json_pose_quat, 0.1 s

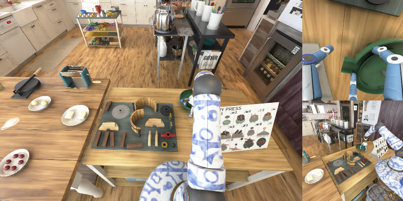R 609 -130 58, 2 -1 -100, 94 -34 3, 104, tips 0 -61 147, 50 32 147, -51 32 147. Base. Camera 22 151 795, 67 1 -74, 2 -100 0
{"arm": {"position": [0.609, -0.130, 0.058], "rotation": [0.010, 0.820, 0.572, 0.008], "gripper": 0.104, "thumb": [0.000, -0.061, 0.147], "index": [0.050, 0.032, 0.147], "middle": [-0.051, 0.032, 0.147]}, "base": [0.000, 0.000, 0.000]}

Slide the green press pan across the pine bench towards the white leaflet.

{"arm": {"position": [0.600, -0.126, 0.057], "rotation": [0.002, 0.819, 0.573, 0.004], "gripper": 0.113, "index": [0.066, 0.013, 0.144], "middle": [-0.064, 0.013, 0.145]}}
